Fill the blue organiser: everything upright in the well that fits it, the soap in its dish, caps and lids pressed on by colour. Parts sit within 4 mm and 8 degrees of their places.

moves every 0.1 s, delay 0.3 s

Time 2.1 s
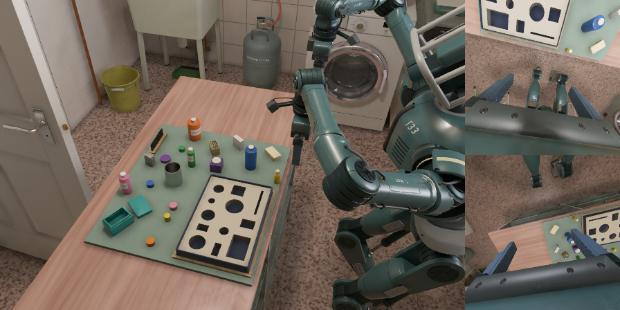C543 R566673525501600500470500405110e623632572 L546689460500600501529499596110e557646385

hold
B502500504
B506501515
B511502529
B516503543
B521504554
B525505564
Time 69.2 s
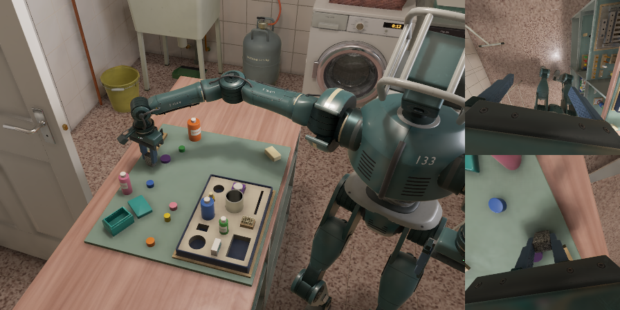C543 R428748511500600500415500553031e500682524 L608689356499600500419499558110e682651348

R523477467500497500500
R528480460500496500500
R529482457500495499500
R529484456500495499500e501502500
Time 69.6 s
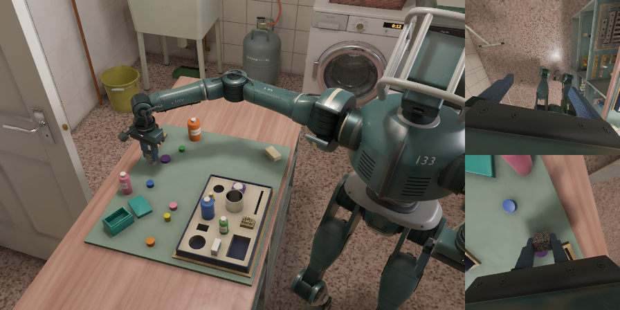C543 R432741504500600500414500552031e504683529 L608689356499600500419499558110e682651348

R530484455500496499500e499501497
R530484455499496499500e496498495
R530484455499495499500
R530485455500495499500
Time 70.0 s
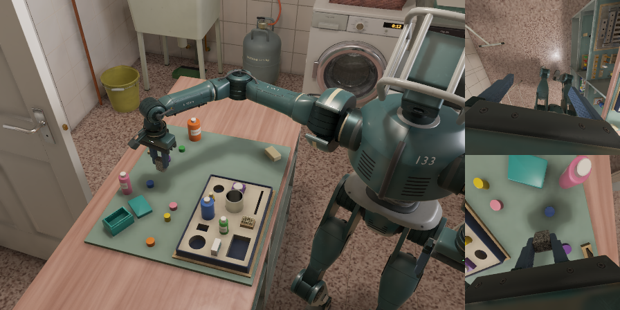C543 R445733486500600501411500546031e504684530 L608689356499600500419499558110e681652348

R530484455500495499500
R529484456500496500500
R530484456500496500500
R530485456499495499500e489483476
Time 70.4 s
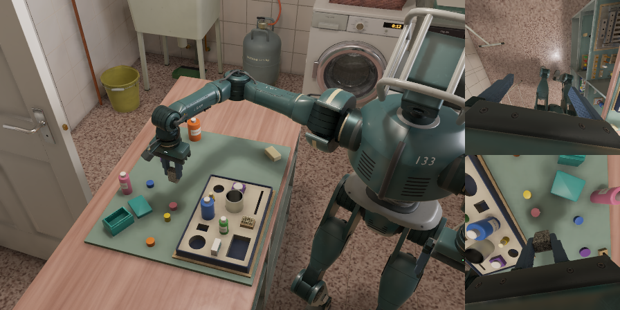C543 R458726467500600501408500539031e501681525 L608689356499600500419499558110e681651348

R529489457499495499500
R525505462500496500500
R520527469500497500500
R512540481
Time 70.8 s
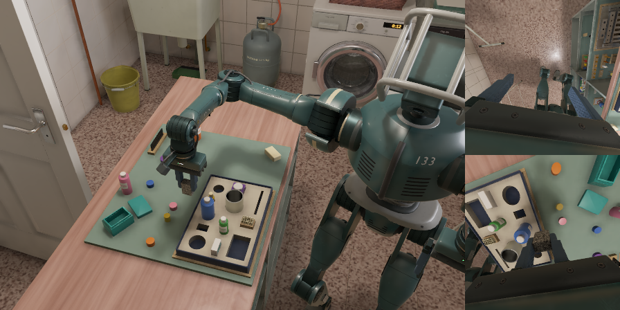C543 R471720448501600501406500533031e496674515 L608689356499600500419499558110e681651348

R504543493499498500500
R500535499
R499525501
R499512501
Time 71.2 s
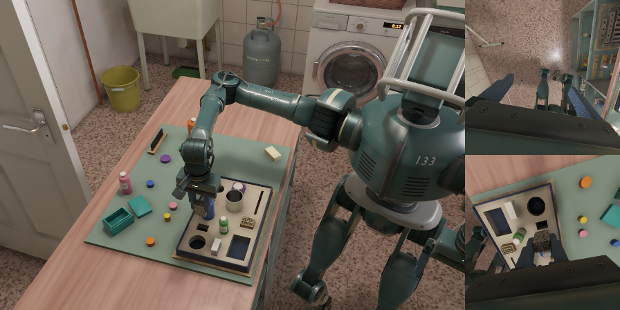C543 R478731437501600501404500529031e494674509 L608689356499600500419499558110e682651348

hold
R500500500
hold
hold
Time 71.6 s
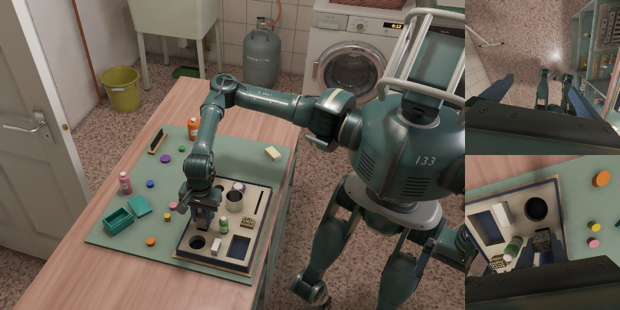C543 R478740437501600500404500528031e494676510 L608689356499600500419499558110e682651348

R500501500
R500503500
R499504500
R499505500
R500506500
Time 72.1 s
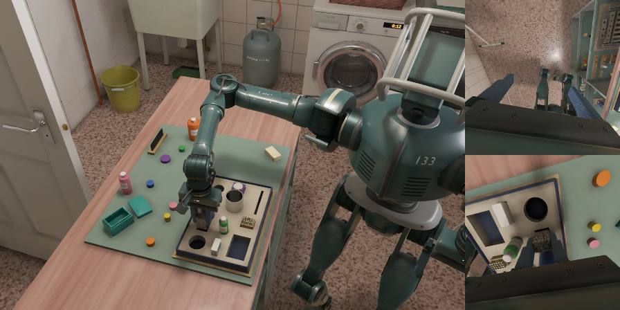C543 R478741437500600500404500528031e493676509 L608689356499600500419499558110e682651348

R501506500
R500506500
R500506500
R500506500
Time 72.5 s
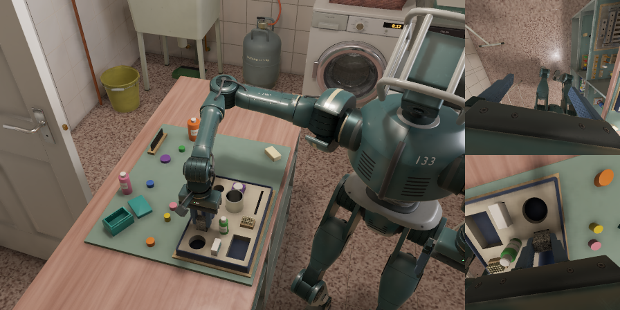C543 R478743437500600500404500528031e493676509 L608689356499600500419499558110e682651348

R500505500
R500505500
R500506500
hold
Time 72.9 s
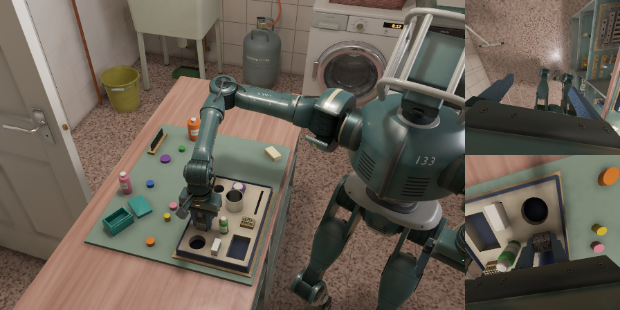C543 R478746437500600500404500528031e493677509 L608689356499600500419499558110e682651348

hold
hold
R500500500500500500511
hold
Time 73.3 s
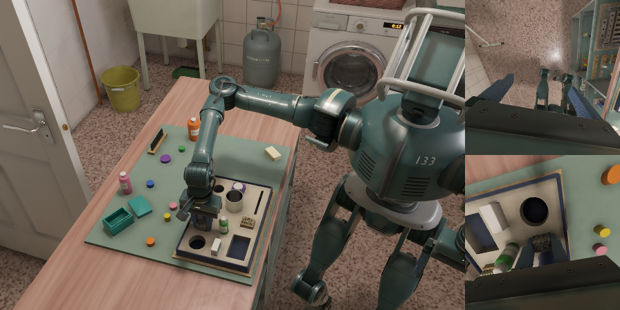C543 R478747437500600500404500528031e493677509 L608689356499600500419499558110e682651348

hold
hold
hold
hold
R499488500
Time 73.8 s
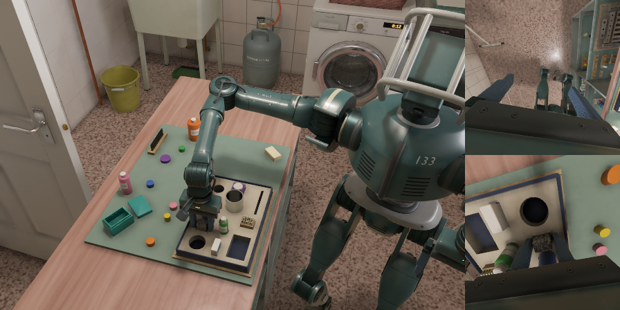C543 R478747437500600500404500528042e493677509 L608689356499600500419499558110e682651348

R497475502500501500500e502492503
R491465507500504500500
R482460512499507500510
R470465519498510501500
R461474525498513501500
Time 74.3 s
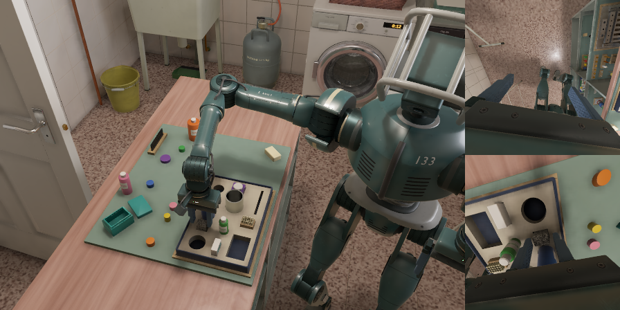C543 R476738438500600500405500531042e494675510 L608689356499600500419499558110e682651348

R457484529499515501500
R455491530499515501500
R453497530498515502500
R453500531498515502500
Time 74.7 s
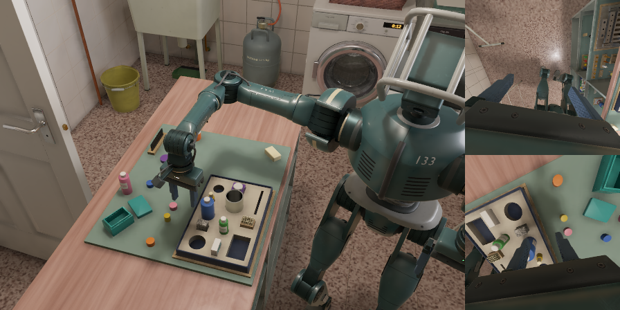C543 R458726449499600497413500550052e496676516 L608689356499600500419499558110e682651348

R453501531498515502500
R454502530499515502500
R453502530499515503500
R453502529499515503500e494491482
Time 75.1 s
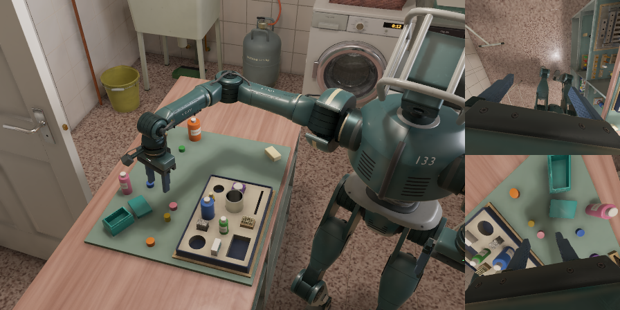C543 R440725461496600495425501566052e496676516 L608689356499600500419499558110e682651348

R456504527499514503500
R462504523499512503500
R473509517500508502500
R484510509500505501500
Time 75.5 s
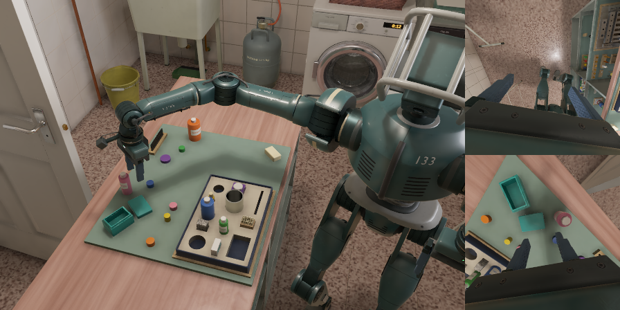C543 R419727475492600494443500582052e493673508 L608689356499600500419499558110e682651348

R493507503
hold
R499500500
hold
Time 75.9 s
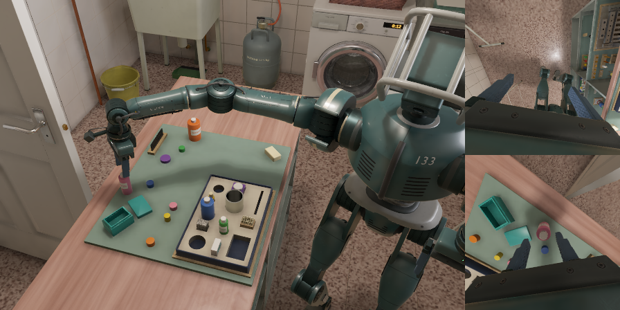C543 R413730479491599494449500586052e491674501 L608689356499600500419499558110e682651348

hold
R500508499
R500516499
R500523500
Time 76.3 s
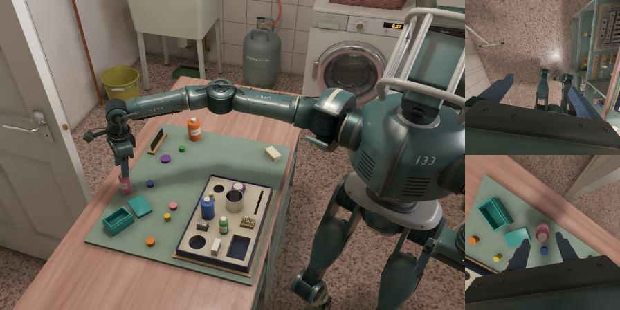C543 R413730479490599495449500586052e491674500 L608689356499600500419499558110e682651348

R500525501
R500522500
R500516500500500500477
R500509500
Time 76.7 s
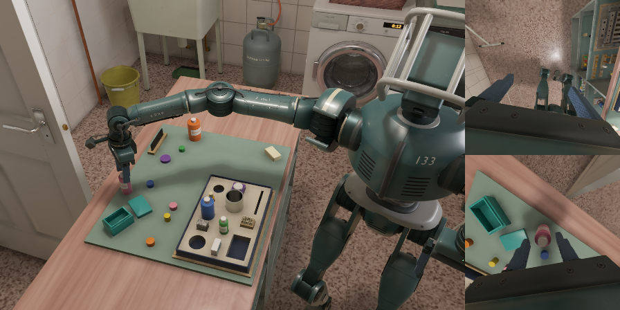C543 R413740479490599495449500586052e491677500 L608689356499600500419499558110e682651348

hold
hold
R500500500
hold
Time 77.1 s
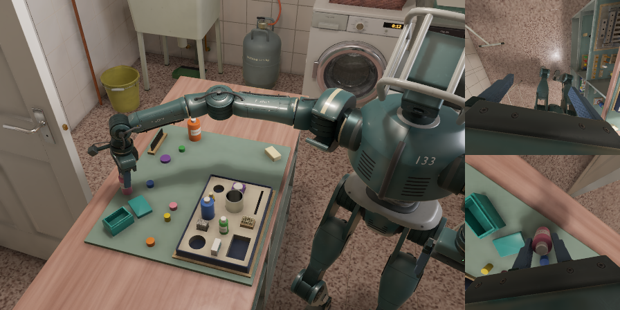C543 R413743479490599495449500586033e491679500 L608689356499600500419499558110e682651348

R500500500500500500495
R501499500
R505492499
R512485500
R525483499
R537484499
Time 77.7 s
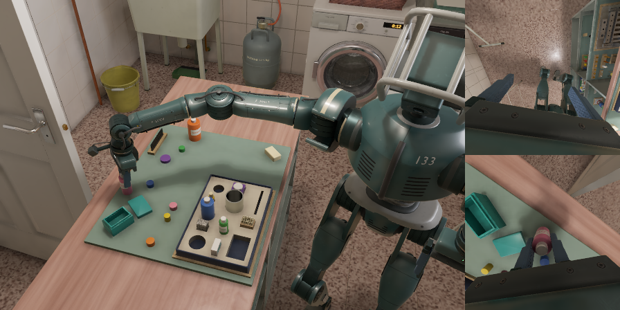C543 R414742479490599495449500586032e491678501 L608689356499600500419499558110e682651348

R545487498
R549490498
R550492498
R550493498
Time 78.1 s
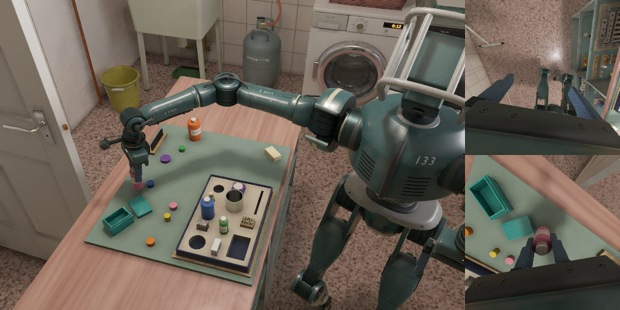C543 R428735478490599495449499586032e498679520 L608689356499600500419499558110e682651348

R551493497e522520525
R551494497500499500500e521520522
R551495497
R551495498
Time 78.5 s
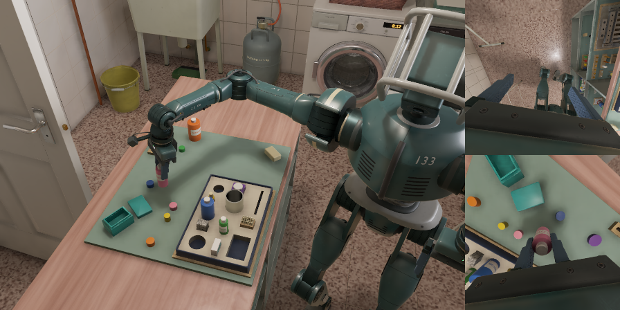C543 R449732477489599495449499586032e507686533 L608689356499600500419499558110e682651348

R551496498
R550499498e517512512
R546503498e517512512
R539507499e514508508
